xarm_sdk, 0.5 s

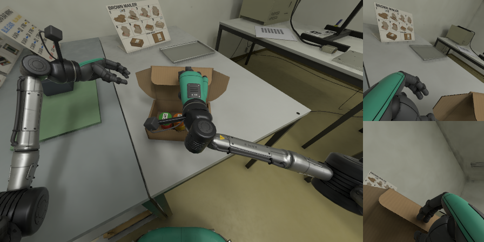R 576 -7 912, 81 10 -57, 58 -4 82, 21, tips 15 28 124, 24 62 125, 6 67 126, -10 42 58, -22 40 52. L 638 207 901, 9 -82 -56, -99 -12 2, 35, tips 15 -22 124, 24 -71 125, 6 -72 125, -10 -40 66, -22 -39 60. Base. Head 0 34. Camera 201 0 1172, 65 0 -76, 0 -100 0
right.set_servo_cartesian([575.6, -7.5, 911.8, 125.0, -4.9, 93.3])
right.set_gripper_position(185)
right.move_thumb(15.1, 28.3, 123.8)
right.move_index(24.4, 61.9, 125.4)
right.move_middle(5.9, 66.5, 125.7)
right.move_ring(-9.7, 41.8, 57.9)
right.move_little(-21.9, 40.5, 52.1)
left.set_servo_cartesian([638.1, 207.1, 901.4, 178.0, -55.6, -81.4])
left.set_gripper_position(308)
left.move_thumb(15.3, -21.9, 124.4)
left.move_index(23.7, -71.5, 125.1)
left.move_middle(6.1, -71.9, 125.5)
left.move_ring(-9.9, -40.2, 66.0)
left.move_little(-21.7, -38.8, 59.7)
base.move(0.0, 0.0, 0.0)
head.move(-0.1, 34.4)

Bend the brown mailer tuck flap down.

right.set_servo_cartesian([556.3, -7.3, 917.7, 133.1, -5.5, 92.4])
right.set_gripper_position(331)
right.move_thumb(15.0, 22.1, 124.0)
right.move_index(23.4, 72.9, 124.4)
right.move_middle(6.0, 76.1, 124.0)
right.move_ring(-9.7, 39.4, 64.4)
right.move_little(-20.8, 38.9, 59.3)
left.set_servo_cartesian([638.7, 207.1, 901.8, 178.1, -55.6, -81.4])
left.set_gripper_position(309)
left.move_thumb(15.3, -21.4, 124.3)
left.move_index(23.7, -71.6, 125.2)
left.move_middle(6.1, -71.8, 124.9)
left.move_ring(-9.9, -40.4, 65.9)
left.move_little(-21.5, -39.2, 59.5)
